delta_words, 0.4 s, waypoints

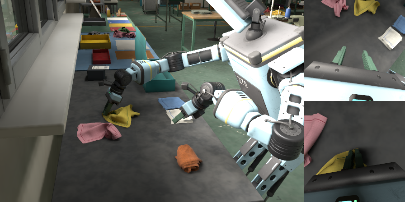R -229 693 1449, -44 88 -16, -35 0 94, 8. L 125 565 1142, -50 75 44, 67 1 74, 50. Base. Camera 710, 1 40 92, 100 -2 0

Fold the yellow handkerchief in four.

R right 8 up 50 away 1 tipaway 0 close 3 L right 0 B500500500
